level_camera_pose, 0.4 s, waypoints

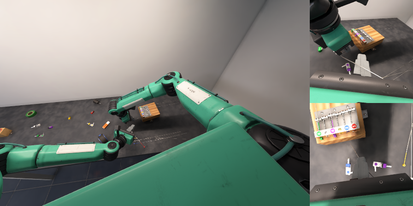R -168 699 392, 35 93 13, 35 0 -94, 0. L -145 636 301, 31 47 83, 93 0 -36, 0. Base. Head -22 51. Camera 750, 0 78 62, 100 0 0
R458675348535593513535500406000 L464659325531547583593500464000 B500500500 E500500

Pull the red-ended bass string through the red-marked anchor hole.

R458674348535593513535500406000
